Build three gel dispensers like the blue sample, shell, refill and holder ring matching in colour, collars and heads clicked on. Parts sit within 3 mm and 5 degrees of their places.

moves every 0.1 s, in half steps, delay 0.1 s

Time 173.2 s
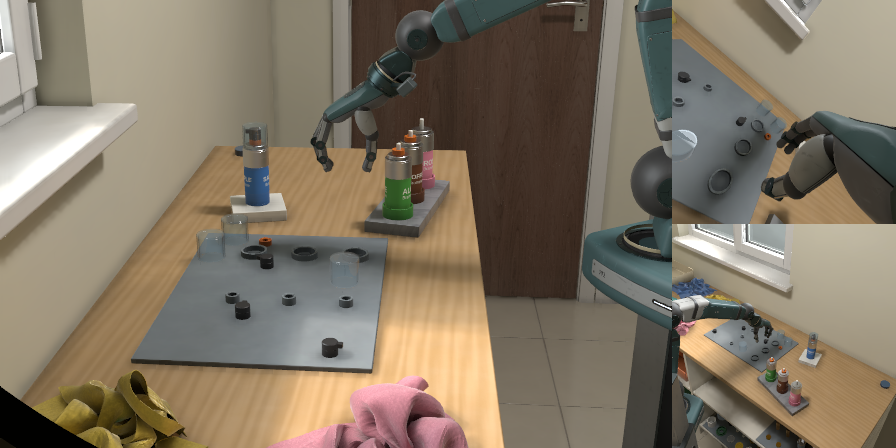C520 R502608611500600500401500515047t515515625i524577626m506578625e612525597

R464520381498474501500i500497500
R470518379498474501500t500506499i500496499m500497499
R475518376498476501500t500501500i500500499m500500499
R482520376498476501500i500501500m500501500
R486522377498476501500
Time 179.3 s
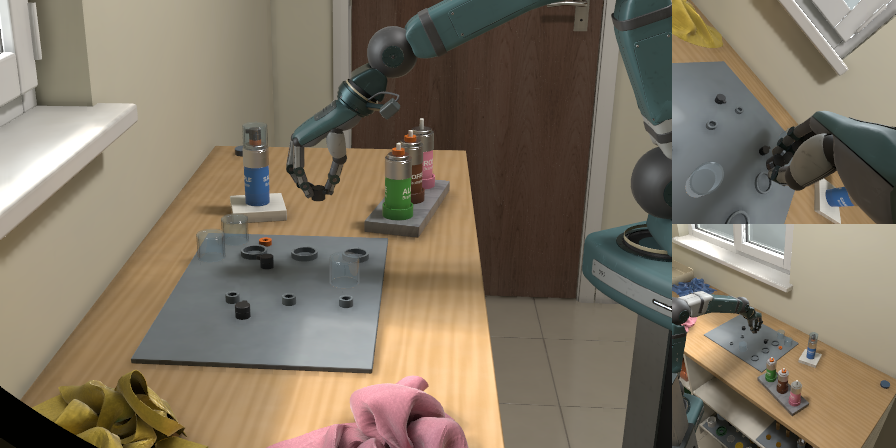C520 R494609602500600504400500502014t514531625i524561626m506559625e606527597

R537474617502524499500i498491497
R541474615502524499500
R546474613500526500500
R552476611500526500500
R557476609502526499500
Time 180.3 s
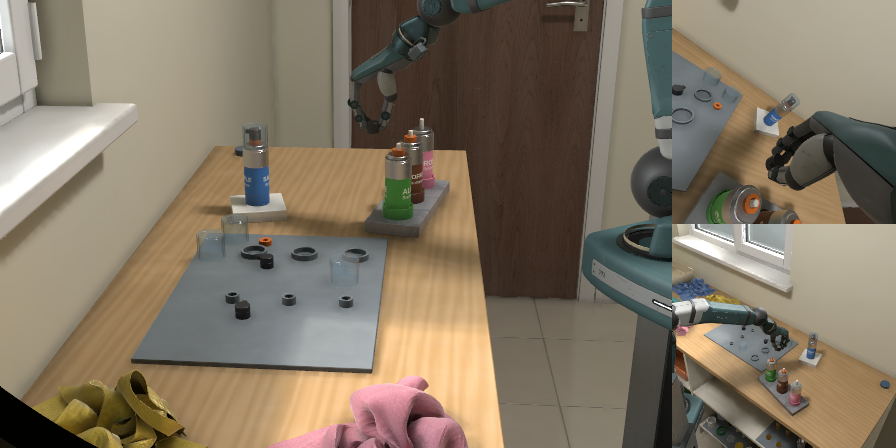C520 R519598654502600504411500545014t514531625i525560626m507560625e621524599

R568498576499522498500
R558508561502518499500
R539518539502512499500
R523524521
R511518511
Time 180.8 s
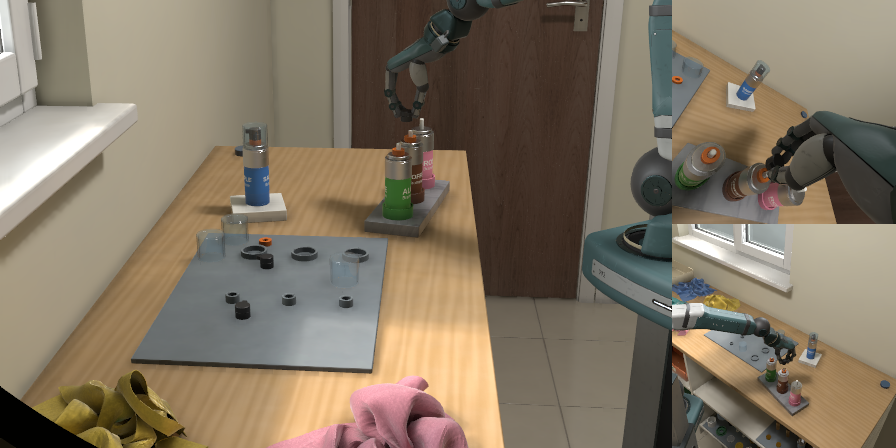C520 R533599668502600504419500559014t514531625i525560626m507560625e623524599

hold
hold
hold
hold
R500502500
R501504502
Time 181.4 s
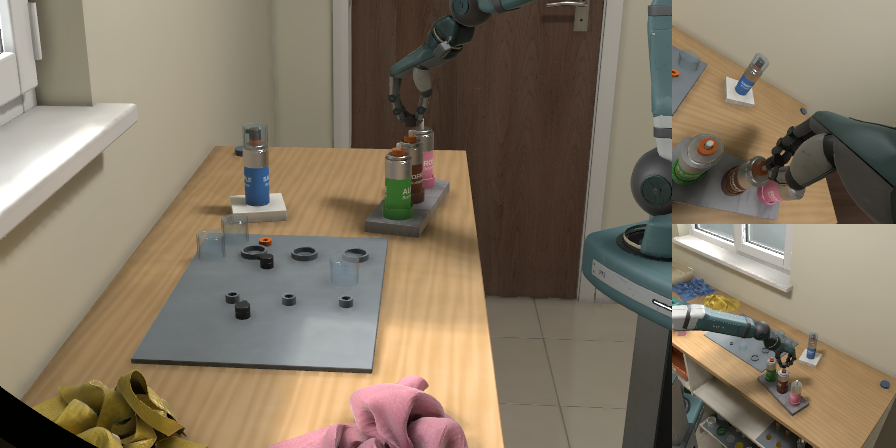C520 R534601669503600504419500559014t514531625i525560626m507560625e623524599

R501506502t504512497m499497499
R501508502
R500508500
R500508500
R500508500
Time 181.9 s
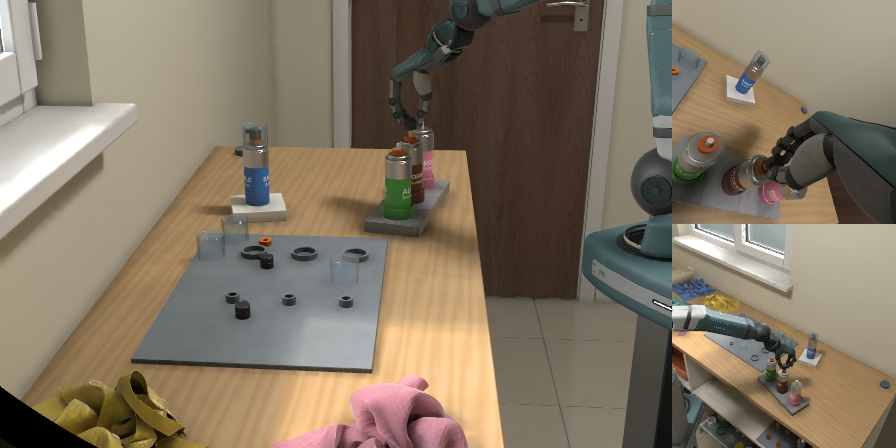C520 R534603670503600504419500559014t515531625i525560626m506559625e623524599

R500510500
R500510500
R500510500
R500512500
R500514500
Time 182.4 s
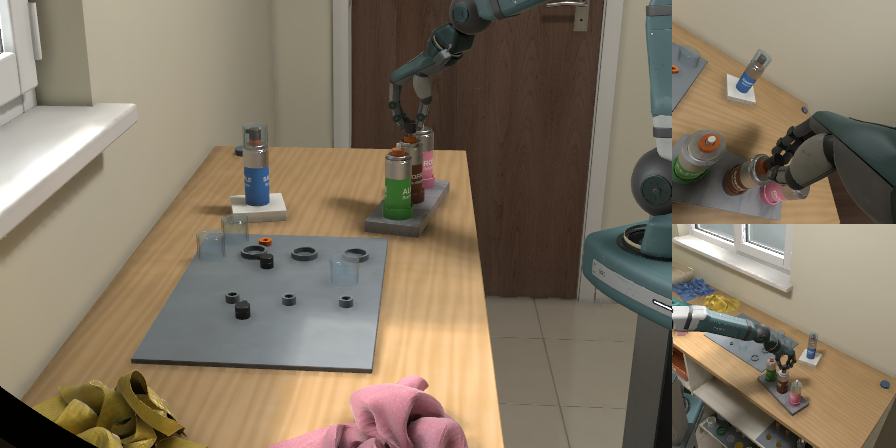C520 R534604670503600504419500559013t515531625i525560626m506559625e622524600

hold
hold
hold
R498500501500500500500
hold
R500502500
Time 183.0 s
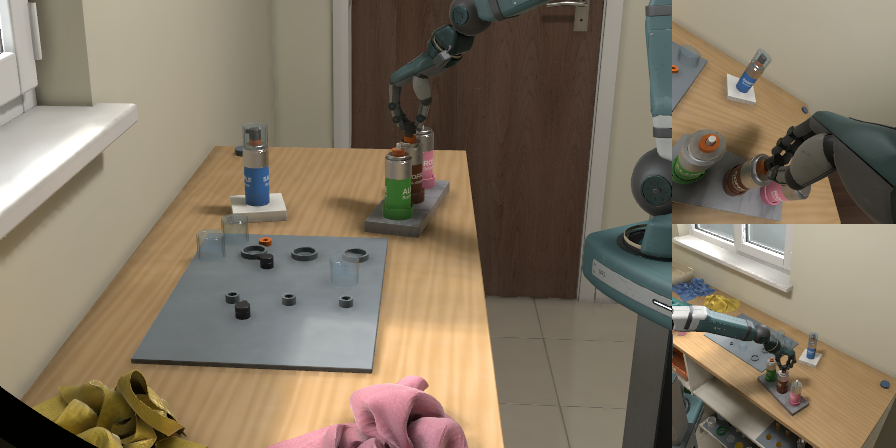C520 R533604670503600504419500559013t515531625i525560626m506559625e622524600

hold
hold
hold
R500500500
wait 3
Rt503510497i497491497m500499499
Rt501505499i499496499m500499500
Rt500499500i500501500m500501500
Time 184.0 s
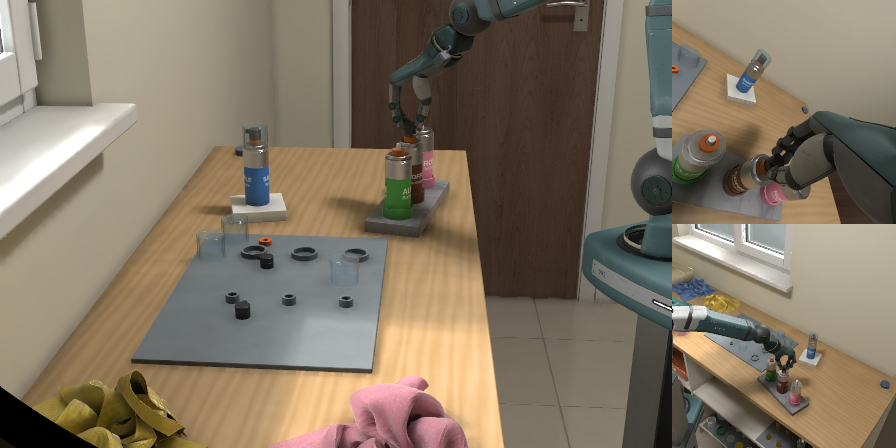C520 R534604670503600504419500559014t515531625i525560626m506559625e622524600

Rt500498500i501503500m500503500
Rt500496500i500505500m500505500
Rt501488499i500513499m500513500
Ri499512499m500512500
Rt500493499i499508499
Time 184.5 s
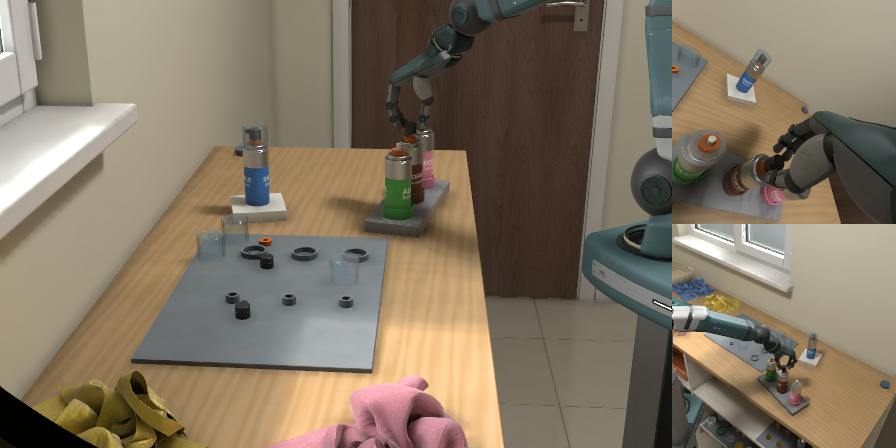C520 R534604670503600504419500559035t515521624i525572626m506570625e622524600

Rt500499500
hold
hold
R500496500498502501500
R500488500496506501500
R500480500495510504500
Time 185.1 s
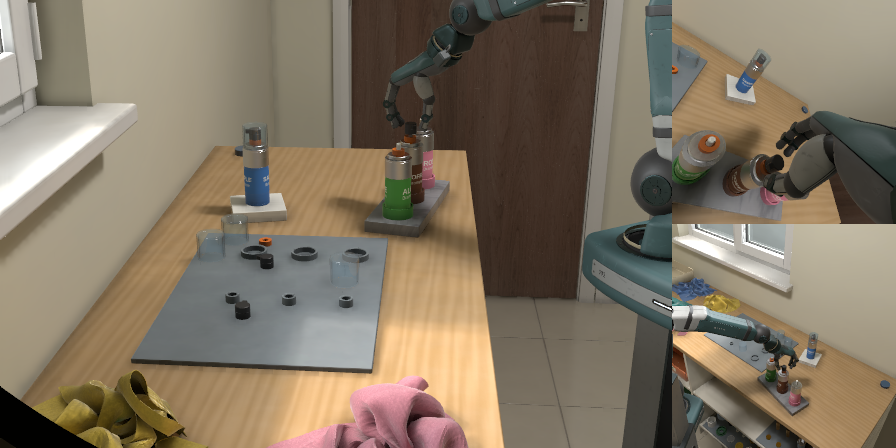C520 R534603670502600503420500560039t515520624i524574625m506574625e622524600

R500476500493510505500
R498480501495508504500
hold
R500498500
hold
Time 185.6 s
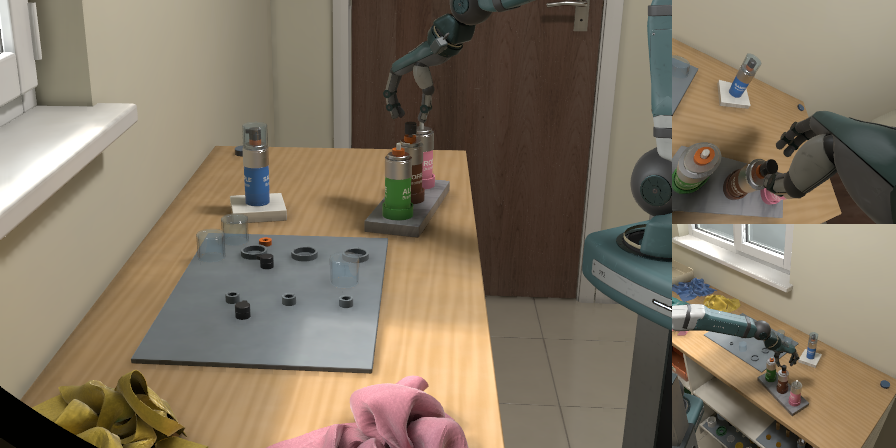C520 R533600669500600500424500564039t515520624i524574625m506574625e623524599

Rt500503500i500498500m500498500
Rt500506500i500496500m500495500
Ri500496500
Rt500505500i500496500m501495500
Rt500504500i500496500m501495500
Rt500504500i500496500m500495500
Rt500504500i500496500m500495500
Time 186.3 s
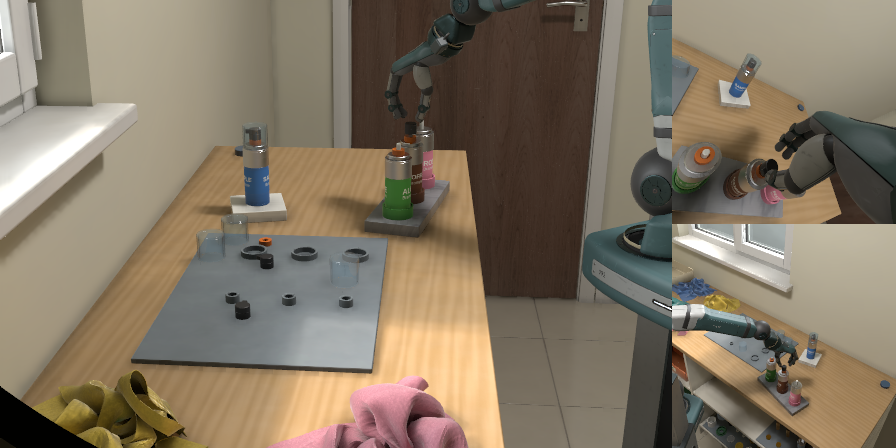C520 R533600669500600500424500564025t515527624i524568625m507566625e623524599

Rt500504500i500496500m500495500
Rt500504500i500496500m500495500
Rt499504500i500496500m500495500
Rt499504500i500496500m500495500
Rt500504500i500496500m500495500
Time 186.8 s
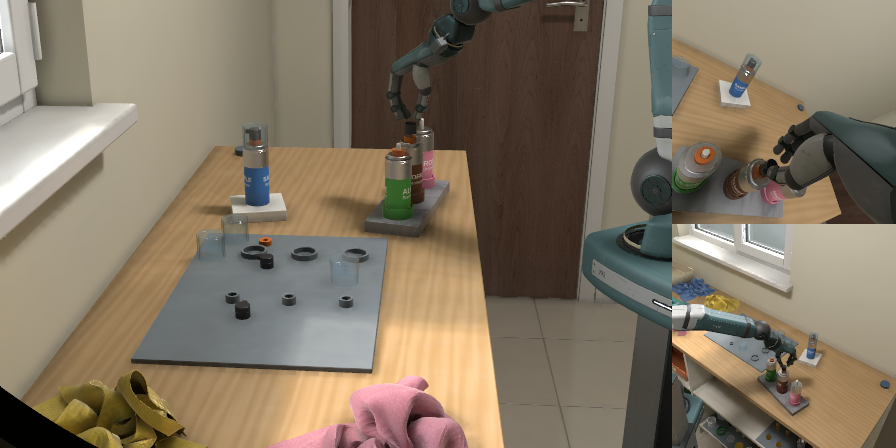C520 R533600669500600500424500564013t515533624i524562625m507559625e623524599

Rt500504500i500495500m500495500
Rt500505500i500495500m500495500
Rt500505500i499495500m500495500
Rt500505500i499495500
Rt500505500i500495500
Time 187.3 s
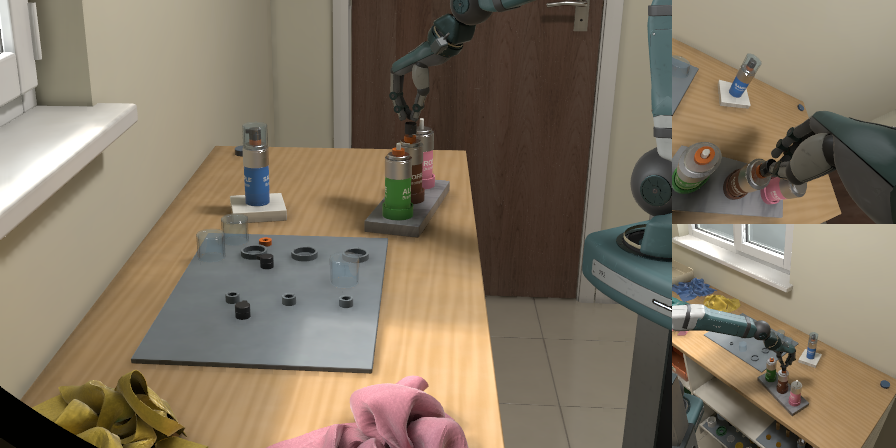C520 R533600669500600500424500564000t515539625i524555625m507551626e623524599

R500502500t500502499i500499499m500498499
R500506500t500506498i499497499m499497498
R500510500t501509497i499497499m499495498
R500512500t500504499i500498500m500498499
R500512500m500498499
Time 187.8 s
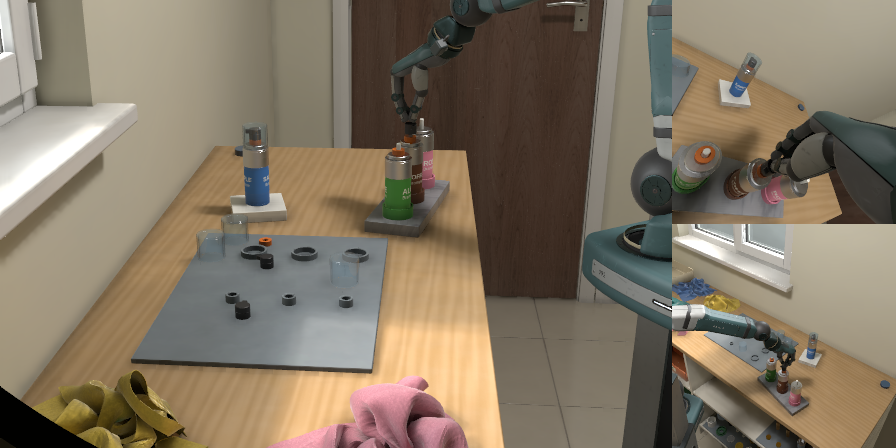C520 R533601669500600500424500564000t515543624i523552625m506550625e623524599

R500516500t500505498m500497498
R500520500t500506498i499498499m500496499
R500524500
R500526500t500507498i499497499
R498530501t500509497m499496499
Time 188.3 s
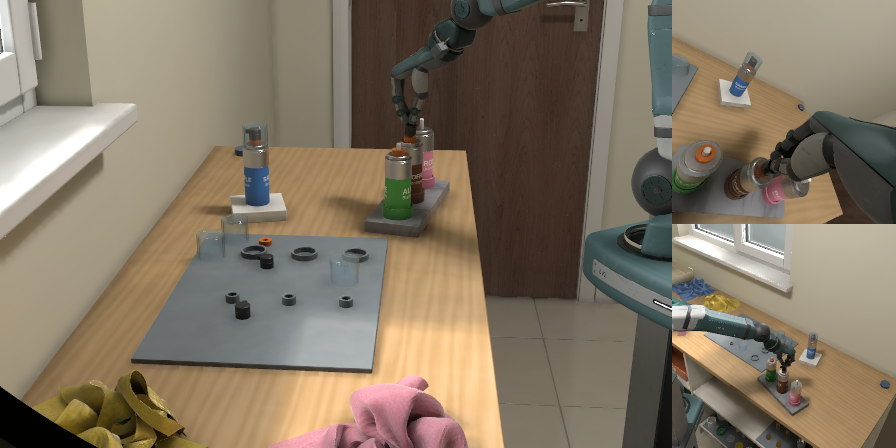C520 R533602669499600500424499564000t516542624i524552625m507548624e623524599

R500530500t500507498m499496499
R500534500t500505498i499498499m499497499
R498502501499500498500m500498499
Rt500507498i499497499
Rt500506498i500498499
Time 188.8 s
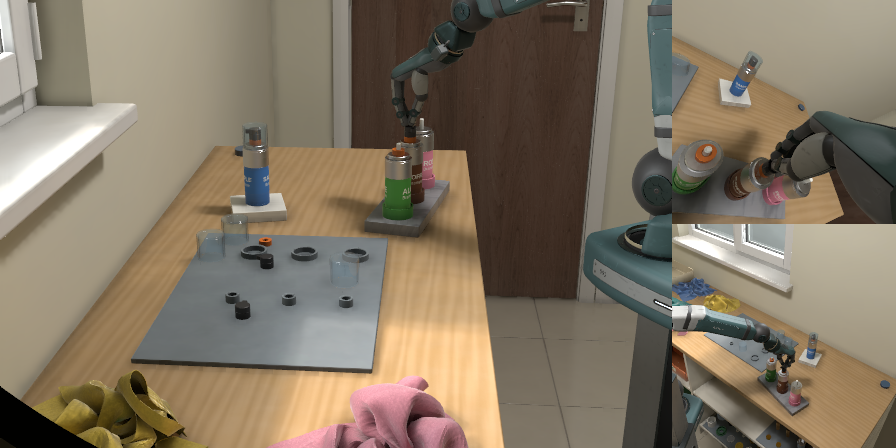C520 R533602669500600500423500564000t516542624i523552625m506549625e623524599

Rt500507498i500497499m500498498
Rt500508497m500497498
Rt500509497i499496499
Rm499496498
R500494500t500506498i499498499m499498499
R495480498499498498500t499492500i501510501m500511501
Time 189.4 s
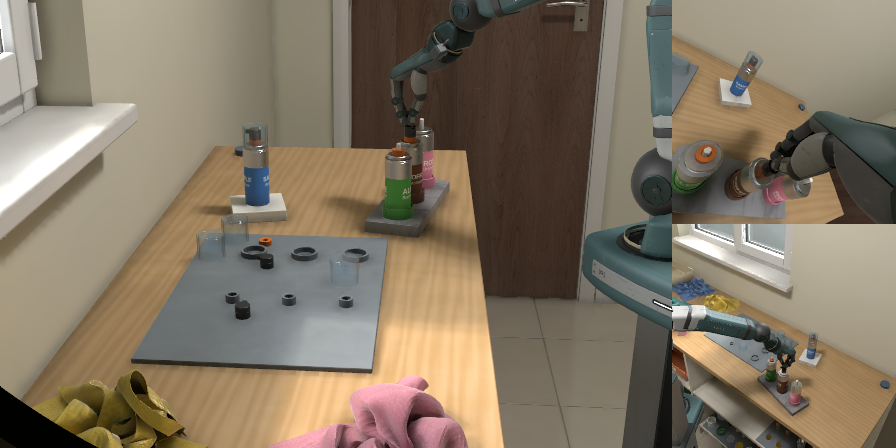C520 R533602669499600500423499564000t516544624i524552625m506550625e623524599

R479468495500496500500t500476501i501522501m501526501
R453472490500492500500t500471502i501525501m500530502
R426486486500488500500t500474500i499521499m500520499
R406502479500484500500i499513499m500512499
R398512469500482500500m500505499
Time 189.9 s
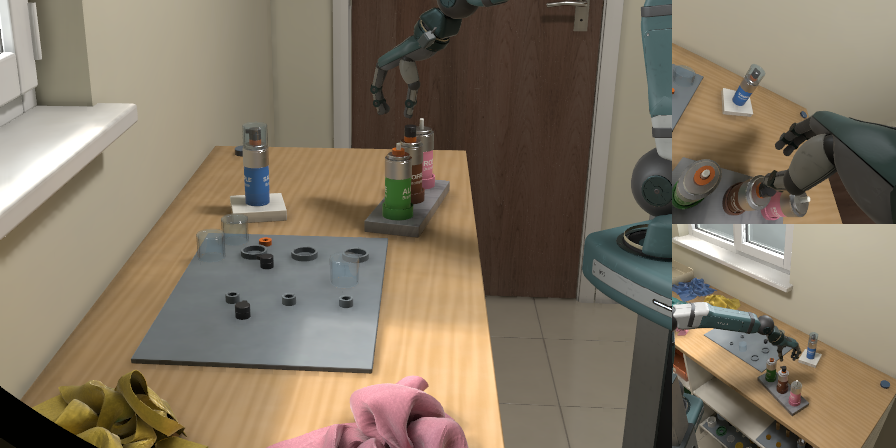C520 R522597667500600500419500559048t516515625i524578626m506579626e616525604

R395518462500482500500
R395524457500482500500
R398528452501482502500
R401530449501482502500
R403532445501484502500
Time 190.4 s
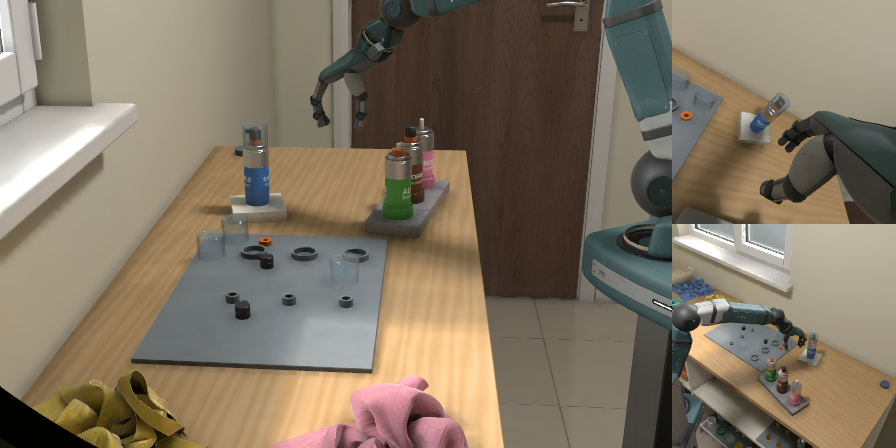C520 R497603658501600500411501545056t515511624i524583626m506583625e599530609

R406534442499484503500
R409536439499484503500
R412538435501484502500
R414540435501486502500
R418542433499486503500
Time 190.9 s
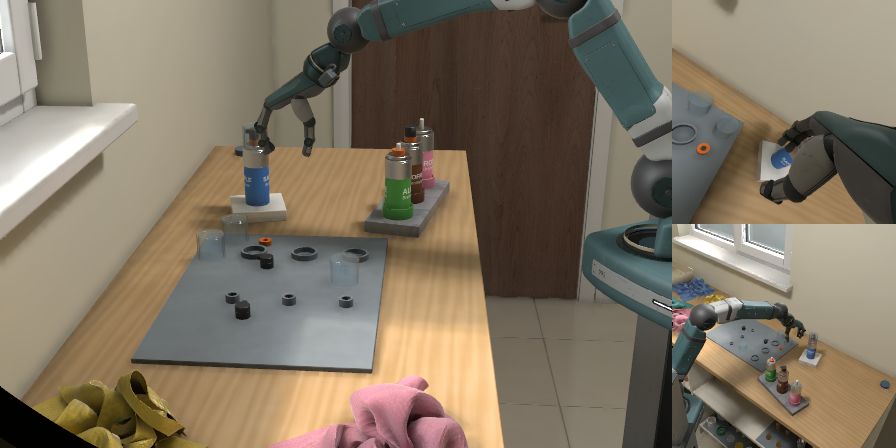C520 R474612644501600500405501532056t515511624i524583625m506583625e582539610

R424546433501486502500
R435548437501488502500
R447548446500490500500
R463544461498494501500
R480538478
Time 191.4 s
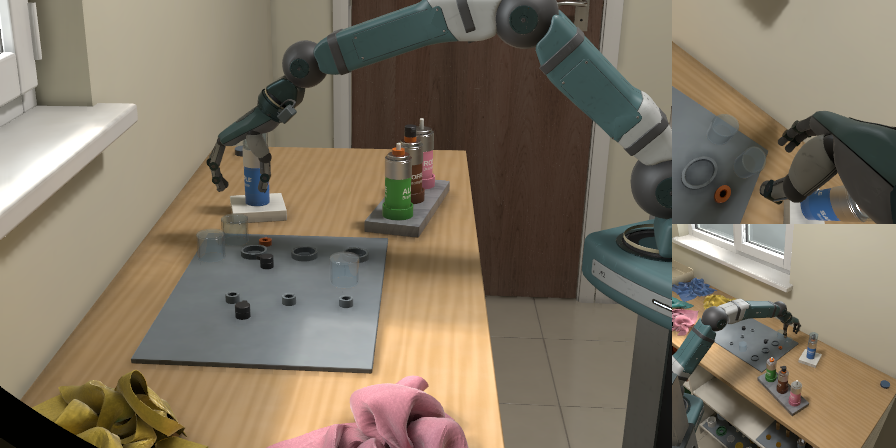C520 R457623629501600500402501522056t515511624i524583625m506583625e569550608

R492526490501498502500
R499514496
hold
hold
hold
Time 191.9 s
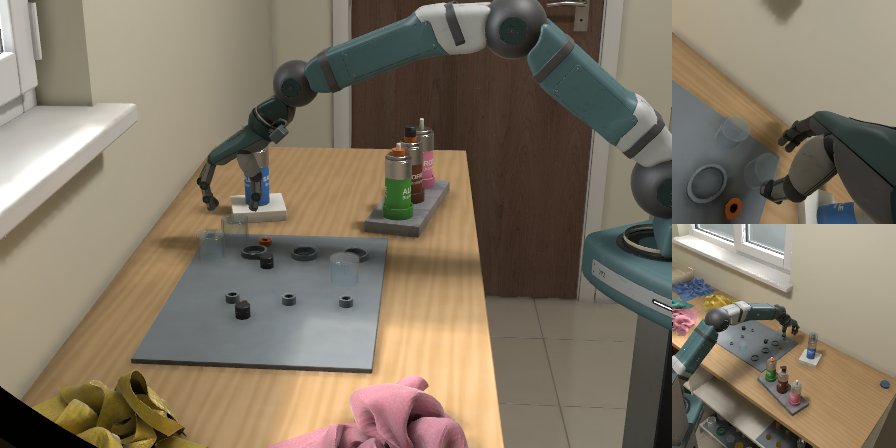C520 R455628627500600500402500520056t515511624i524583625m506583625e567551608

R502518499
R502538499
R500544500
R500534500
R500520500
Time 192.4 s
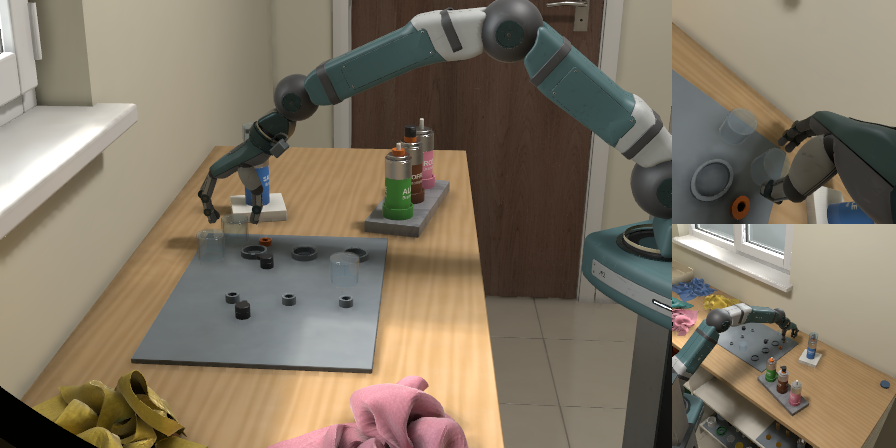C520 R455635627500600500402500521056t515511624i524583626m506583625e566553608

hold
hold
Rt500506500i500495500m500495500
hold
Rt500506500i500495500m500495500
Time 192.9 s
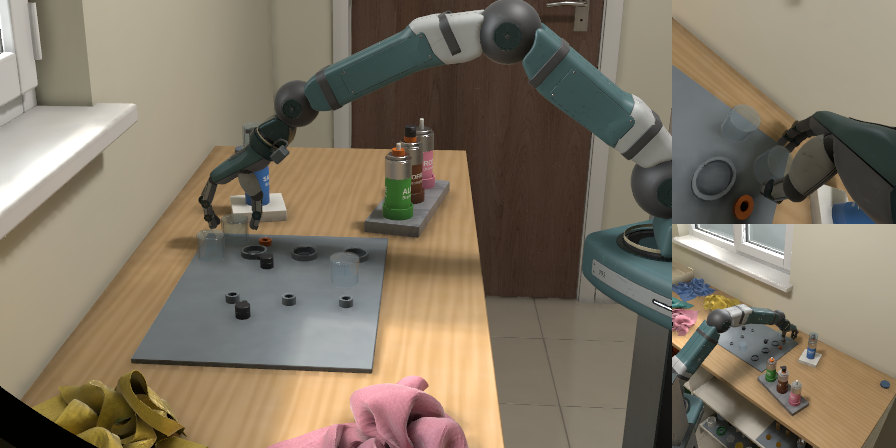C520 R455636627500600500402500521049t515515624i524579626m506579625e565553608

Rt500504500i500495500m500495500
Rt500504500i500495500m500495500
Ri500495500m500495500
Rt500499500i500494500m500495500
Rt500504499i500498499m500498499
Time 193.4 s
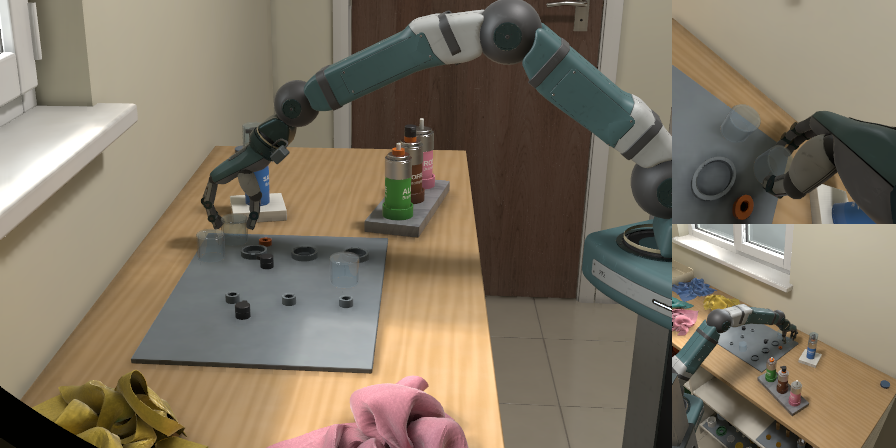C520 R455636627500600500402500521041t515517624i524574626m506574626e565553608

Rt500510499i499497499m500497499
Rt501516498i499497499m500497498
R501496502t501514498i499495499m500495498
R503480503t501513498i499493499m500493498
R510458509500502500500i499492499
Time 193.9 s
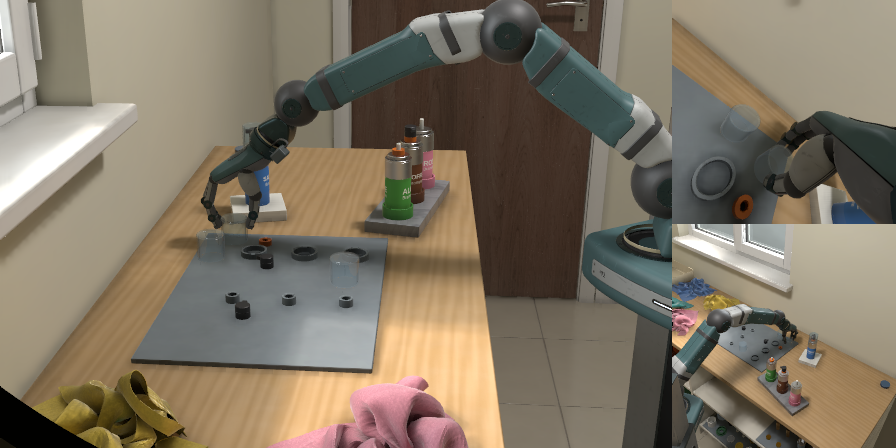C520 R456635628500600500402500521039t515520624i524574625m506574625e566553608

R527440524500506500500
R545434543500510500500
R560434556500512500500
R570436563500512500500
R577440564500514500500
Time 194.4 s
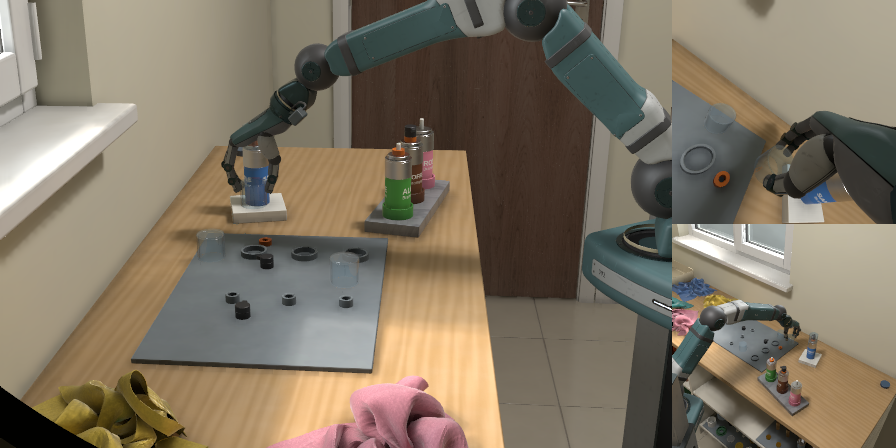C520 R467619638499600500404499528039t515519624i524573625m506573625e578542610

R580444563499514498500
R584448562499516498500
R588450560499516498500
R592452559500516500500
R593452556501516497500
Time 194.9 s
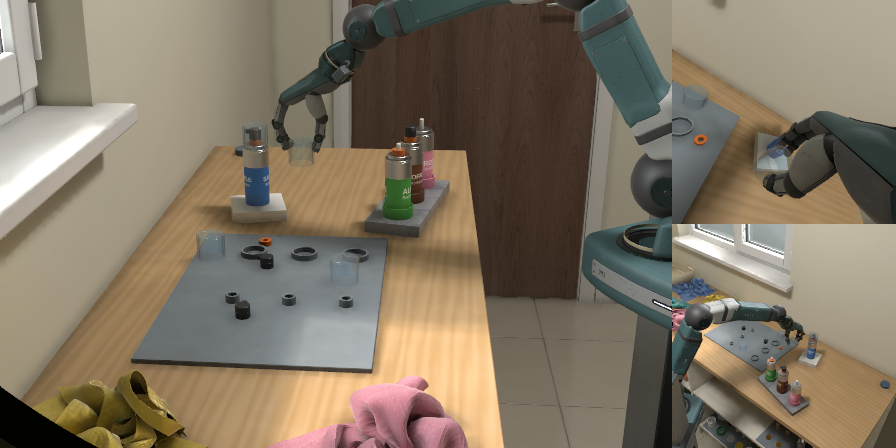C520 R489606653499600500409499541039t515519624i524573625m506573625e595532609

R596454553501516497500
R599456549499516498500
R604458545499518498500
R604460541499518498500
R602468535500516500500
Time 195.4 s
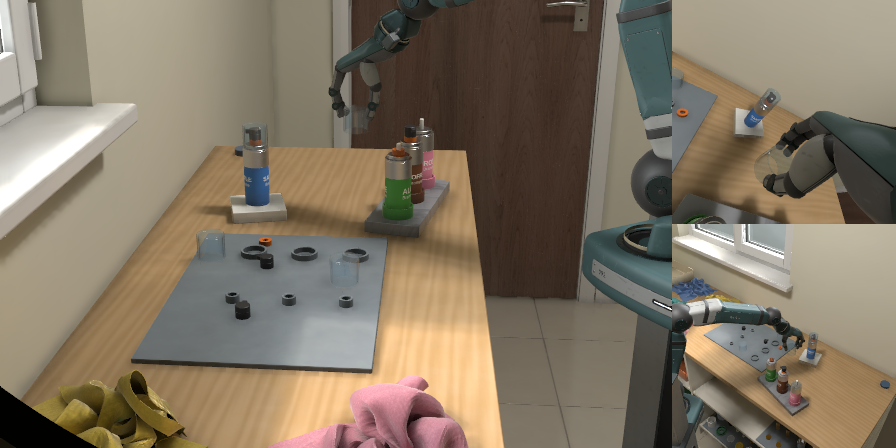C520 R514595664499600500416500555039t515519624i524573625m506573625e613526604

R600474530502516499500
R587486524499514498500
R569500518499512498500
R544516513499508498500
R524524508
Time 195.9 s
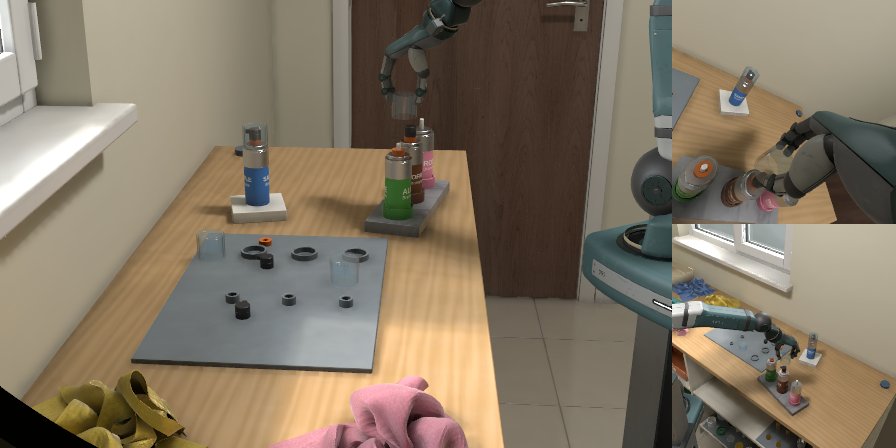C520 R533593669499600500423499564039t515519624i524573625m506573625e625524598

R509518505
hold
hold
hold
R500502500
R502504499
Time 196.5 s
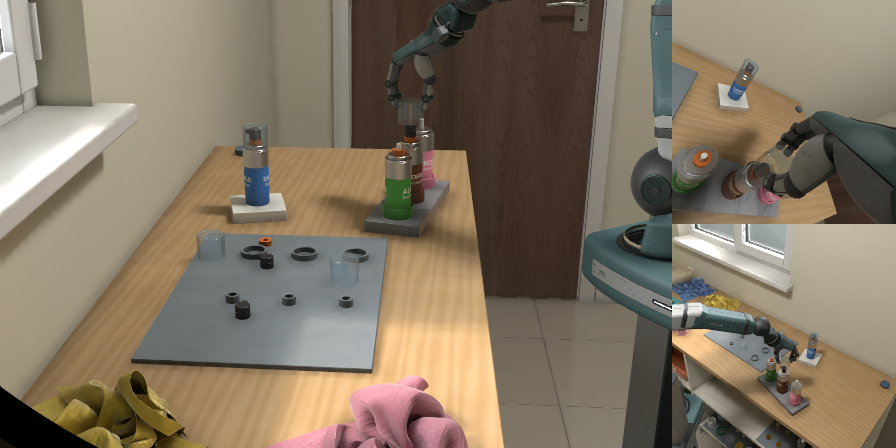C520 R534595669500600500423500564039t515519624i524573625m506573625e624524598

R501504497
R501506497
R500508500
R500510500
R500510500
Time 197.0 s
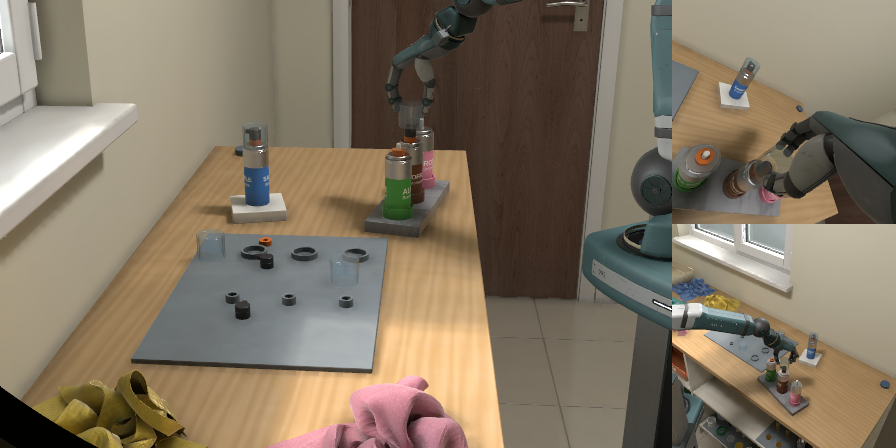C520 R534597669500600500423500564039t515519624i524573625m506573625e624524598

R500510500
R500508500
R500510500
R500510500
R500512500
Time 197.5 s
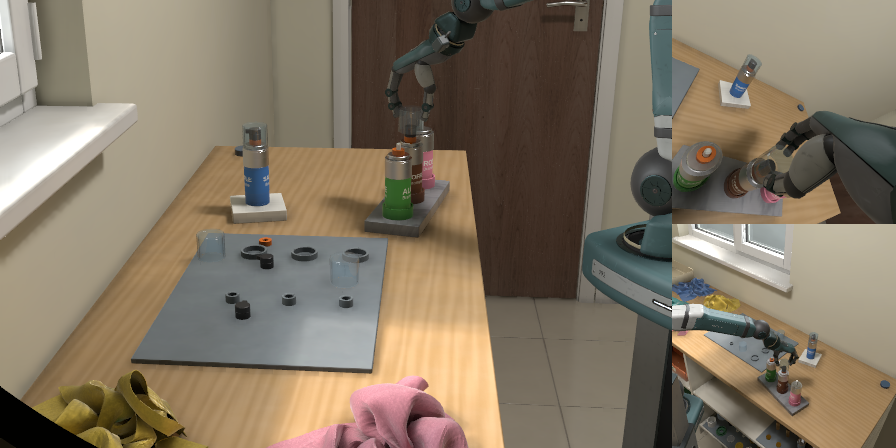C520 R534600669500600500423500564039t515519624i524573625m506573625e624524598

R500510500
R500510500
R500510500
R500512500
R500510500
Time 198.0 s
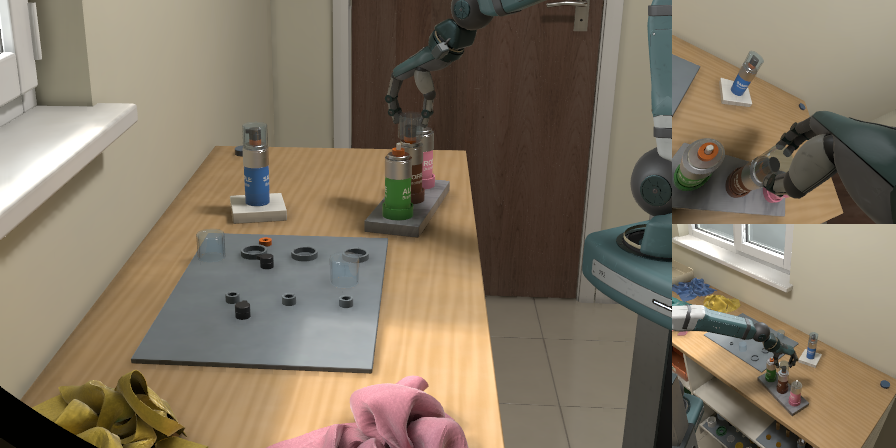C520 R534602669500600500423500564039t515519624i524573625m506573625e623524599

R500510500
R500510500
R500512500
R500510500
R500506500
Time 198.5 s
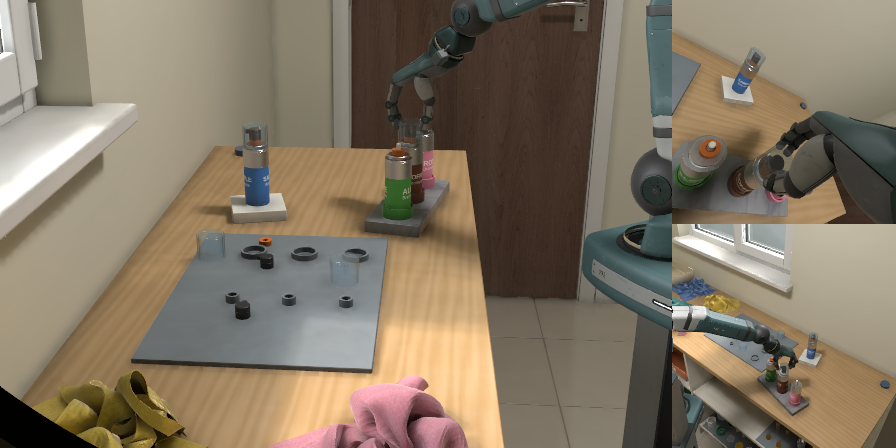C520 R534605669500600500423500564039t515519624i524573625m506573625e622524600

hold
R500502500
hold
Rt500510498i500495499m500496499
Rt500503500i500498500m500498500
Rt500499500i500501500m500501500
Rt500497500i500503500m500503500
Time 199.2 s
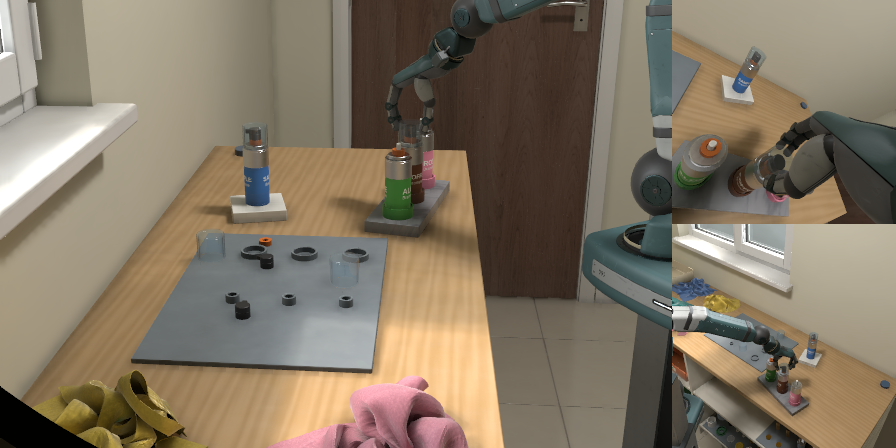C520 R534605669500600500423500564041t515518624i524574626m506574625e622524600

Rt500496500i500505500m500505500
Rt500496500
hold
Rt500499500
R501498502t500496500i500504500m500504500
R501484502t500497500
R500470500
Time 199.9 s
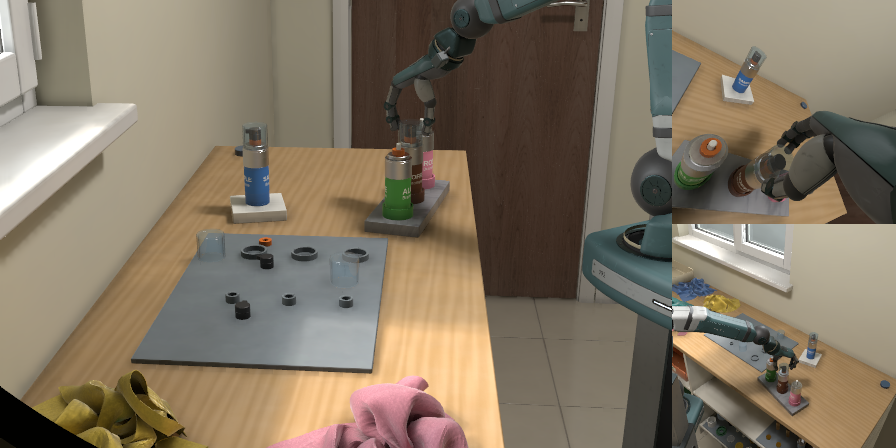C520 R534605669500600500423500564053t515513624i524580626m506580625e623524599

R500460500
R500462500
R500476500
hold
R500498500
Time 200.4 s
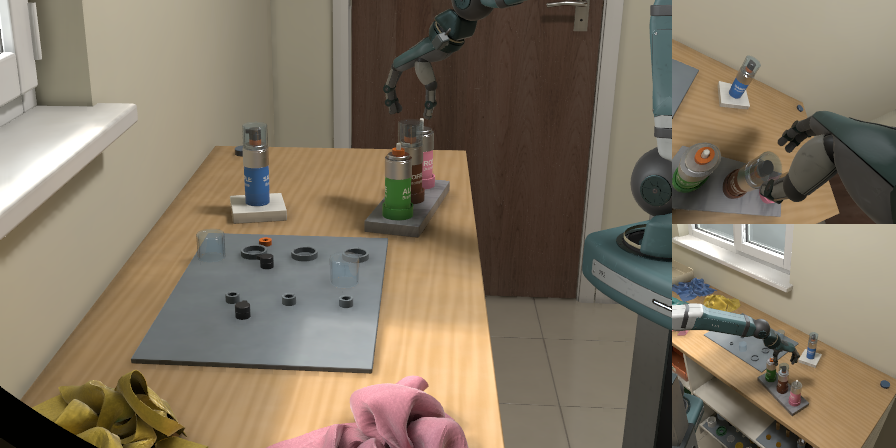C520 R534598669500600500423500564056t515511624i524582626m506582625e624524598

hold
hold
Rt500497500i499504500m500496499
Rt500490501i496512501m499482489
Rt500482500i494515500m499468472
Rt500480499i494518498m500467460
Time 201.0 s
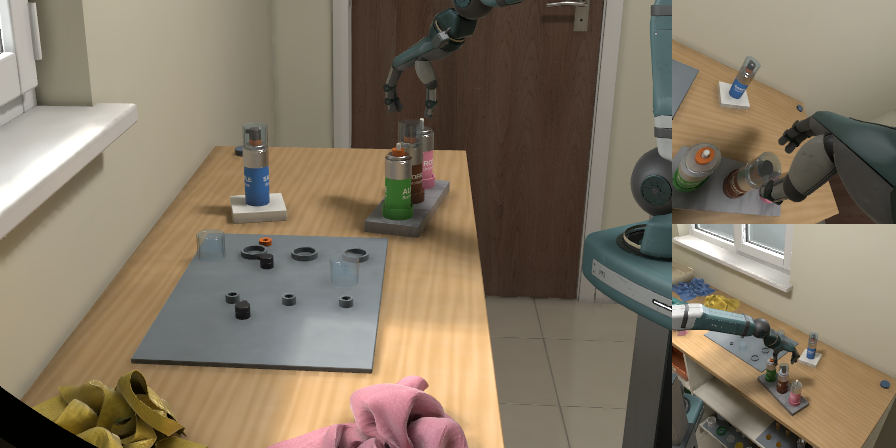C520 R534597669500600500423500564060t515505625i522591626m506571619e624524598

Rt500486498i494512498m502480462
Rm502492477
Ri498502499m500497492
Rm500500496
R497502499t500506501i500494501
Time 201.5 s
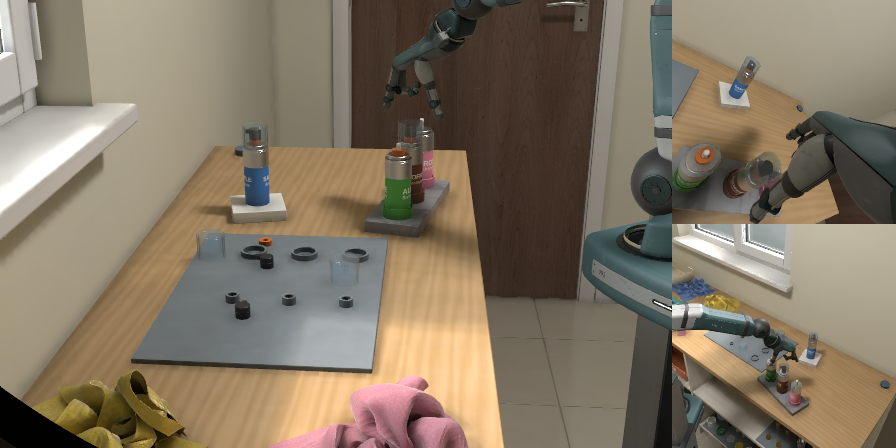C520 R534597669500600500423500564070t515488623i515604624m506543577e624524598

R485506495500498500500t500515501i500487501
R470512490500494500500t500515500
R453520484500490500500t500512496
R442526478500488500500t500510489i500493489
R431530471500486500500t501511484i500490484
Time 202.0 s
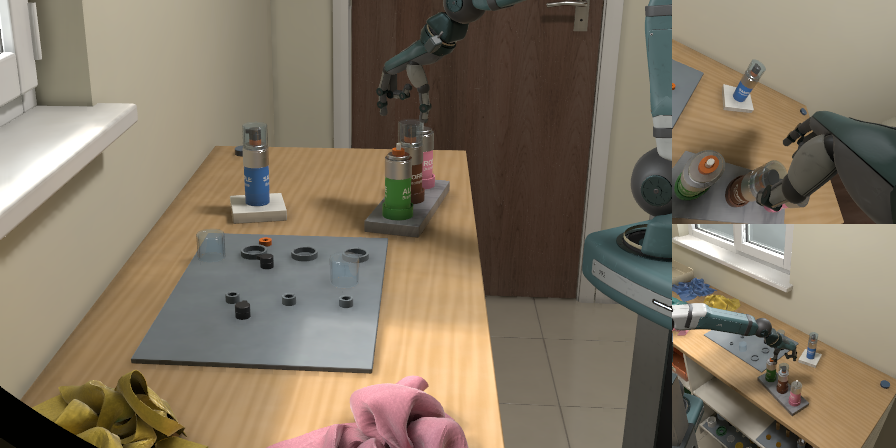C520 R527600667500600500420500560046t515506622i515590626m506544574e619524601

R424532465500484500500t501510486i501490483
R423536461500484500500t501512491i501491490
R421536458501484502500t500504497i501492497
R424534454501484502500t500504499i500497499
R425534452501486502500t500500499
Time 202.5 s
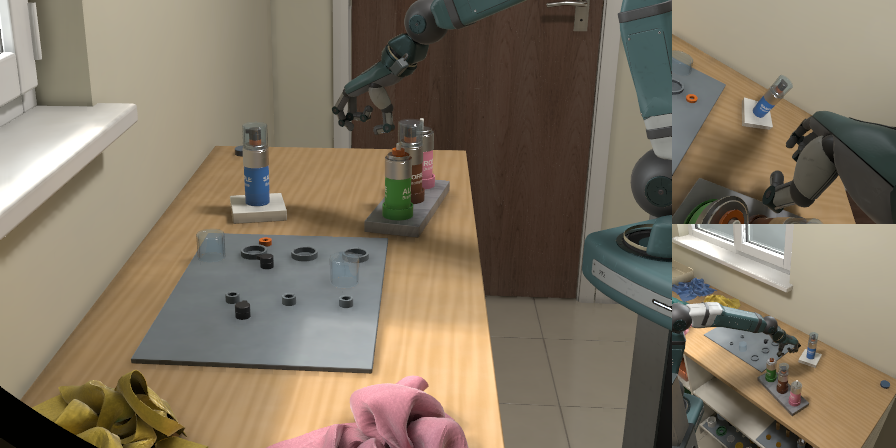C520 R508609658501600500413500549023t516520607i516573608m506544574e606527607

R427534451499486503500t500503499i500498499m500500498
R430536448500486500500t500499500i500499500m500499500
R431536445500486500500t500501500i501496499m500500499
R432538443501486502500t500504499i501493498m500500497
R436538441501486502500t500501500i500499500m500500501
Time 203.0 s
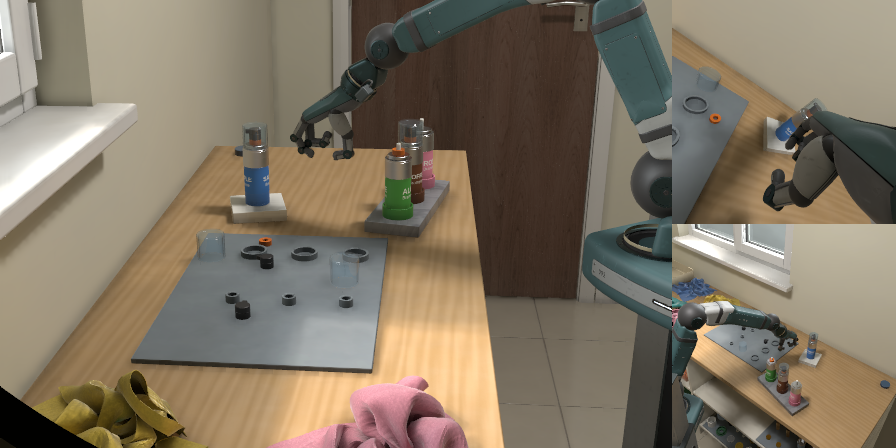C520 R490618646501600500407501537021t516521606i517571607m506544573e593533608

R438540440500486500500t501504500i500498500m500500499
R440540440500486500500t500499501i499503502m500500502
R444542440501488502500m500500501
R450542442499488503500
R456542448499490503500t500499500i500501500
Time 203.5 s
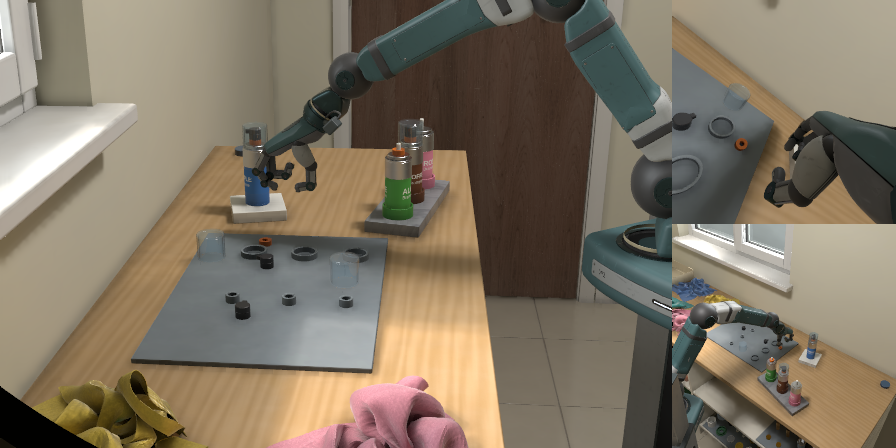C520 R476629632500600500403500525018t516523606i517570608m506544574e580540607

R466542457500492500500
R477538468500494500500
R488532481
R494526491
R499514498
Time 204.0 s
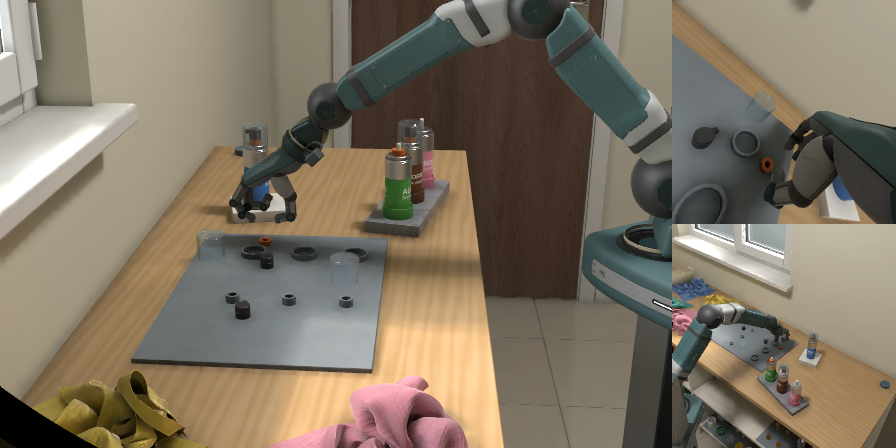C520 R469638624501600500402501520019t516523606i517571608m506543574e574544606

hold
hold
R500518500
R500536500
R502542499500500500500
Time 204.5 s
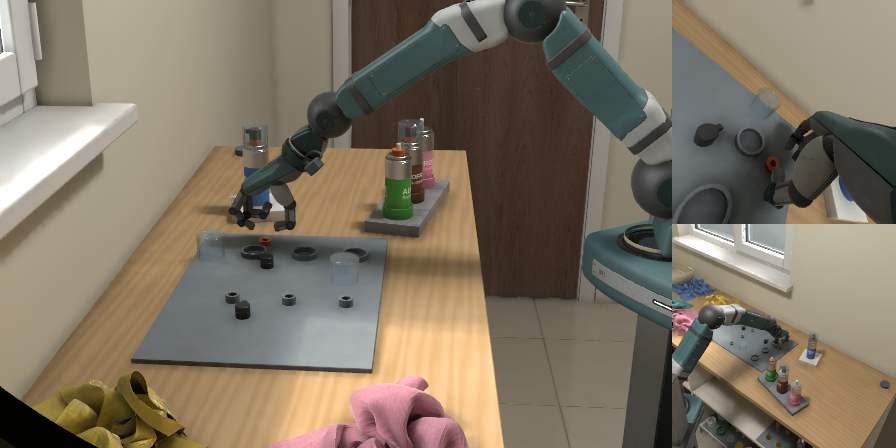C520 R469643624500600500402500520019t516523606i517571608m506543574e572546606

R500532500
R500518500
hold
hold
Rt501505500i500496501
hold
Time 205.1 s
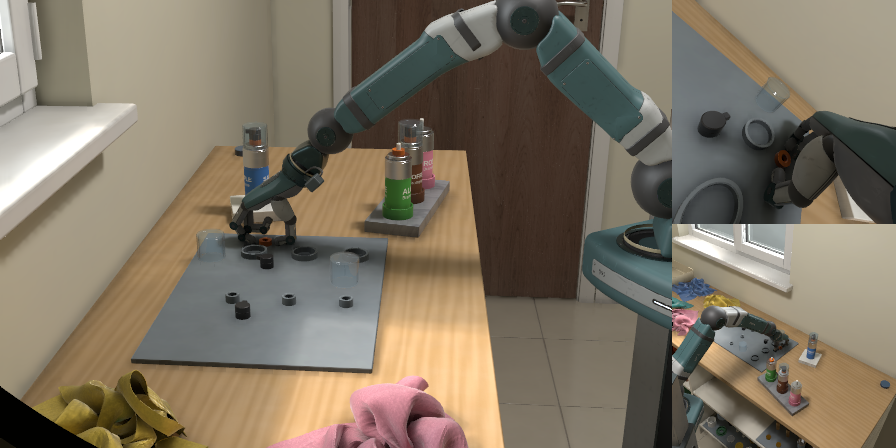C520 R469647624500600500402500520019t516523606i517570607m506543574e571547606

hold
Ri500495500
Rt500502500
Ri500495500
Rt500503500i500496500
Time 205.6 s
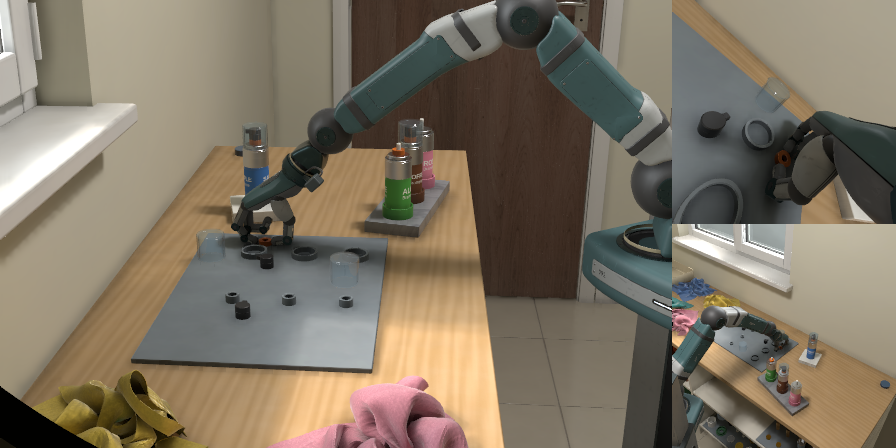C520 R469647624500600500402500520010t517528606i518564607m506543574e571547606

Rt500503500i500496501
Rt500499500i500499500
Rt500501499i500498499m500500499
R502500499t501503498i501497498m500500497
R502484499
R504464505t501504499i501496499m500500497
